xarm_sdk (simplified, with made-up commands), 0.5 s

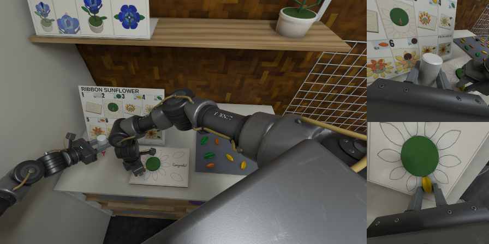R 485 -6 27, 0 0 -100, -100 -5 0, 27. L 634 76 135, 35 -84 -42, -92 -38 0, 36. Base. Head -29 51. Camera 117 -37 775, 54 -31 -78, -49 -87 0
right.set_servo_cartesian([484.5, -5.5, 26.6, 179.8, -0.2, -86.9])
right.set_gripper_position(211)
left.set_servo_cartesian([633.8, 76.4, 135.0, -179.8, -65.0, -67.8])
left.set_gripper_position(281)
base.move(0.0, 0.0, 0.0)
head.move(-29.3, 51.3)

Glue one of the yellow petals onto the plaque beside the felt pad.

right.set_servo_cartesian([480.3, -34.1, 68.5, 179.9, -0.1, -83.8])
left.set_servo_cartesian([633.0, 76.2, 135.4, -179.7, -65.0, -67.8])
left.set_gripper_position(209)
head.move(-29.2, 51.3)
